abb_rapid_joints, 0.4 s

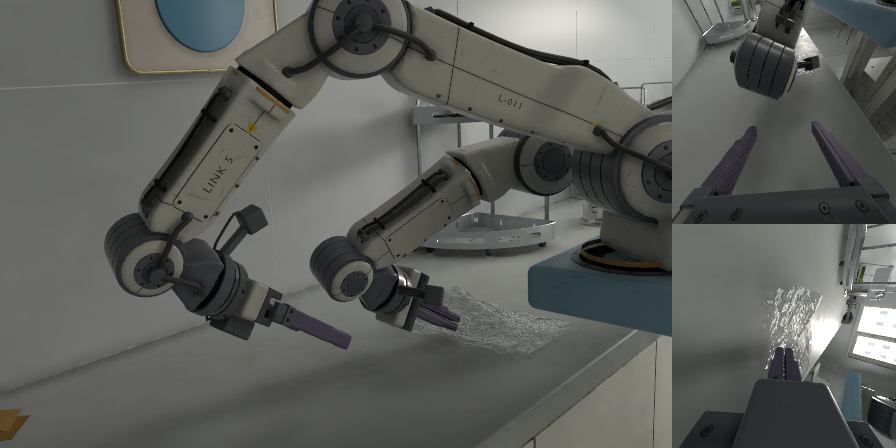R joints -60 85 35 -25 113 65, 572 128 28, -5 -85 -53, -3 -53 85, 1. L joints 53 56 83 27 91 21, 572 395 97, -5 -82 -57, -100 6 0, 80. Torso joints 698. Camera 8 885 379, 71 -67 -20, -70 -71 -7
T_ROB_R: MoveAbsJ [-59.7,85.0,35.1,-24.7,112.8,64.6], vmax, fine, tool0;
T_ROB_R: g_MoveTo 1.5;
T_ROB_L: MoveAbsJ [53.4,56.1,83.1,26.9,91.1,21.2], vmax, fine, tool0;
T_ROB_L: g_MoveTo 80.0;
Set_torso [698.4];

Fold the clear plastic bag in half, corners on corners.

T_ROB_R: MoveAbsJ [-59.7,86.2,33.5,-24.9,113.3,64.8], vmax, fine, tool0;
T_ROB_R: g_MoveTo 0.0;
T_ROB_L: MoveAbsJ [53.9,56.9,80.8,26.4,92.5,21.6], vmax, fine, tool0;
